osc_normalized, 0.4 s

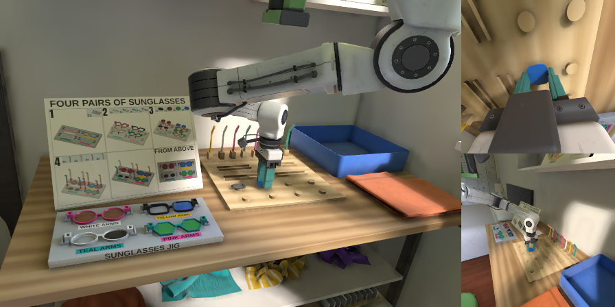R 739 62 32, -1 0 -100, -99 -10 1, 39. Base. Camera -172 419 508, 90 -23 -37, -21 -97 9

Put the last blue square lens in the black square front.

[-0.130, 0.197, 0.231, 0.001, -0.001, 0.005, 0.28, 0.000, 0.000, 0.000]
